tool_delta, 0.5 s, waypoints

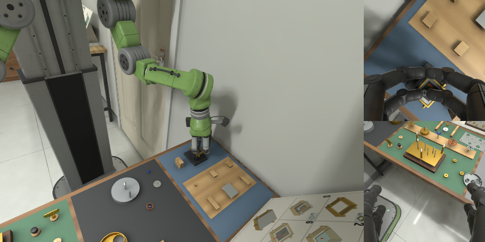R -560 388 187, 62 74 -27, -35 -5 -94, 126, tips 18 -74 147, 18 74 147, -18 74 147, -18 -74 147. L 135 484 470, 24 97 -6, -23 0 -97, 0, tips 18 7 130, 18 -6 130, -18 -9 131, -18 11 131. Base. Camera 527, 7 61 79, 99 -12 0

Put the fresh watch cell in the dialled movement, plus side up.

R500500500 L500500499500507500509t500505501i500494501m500497500r500502499 B500500500
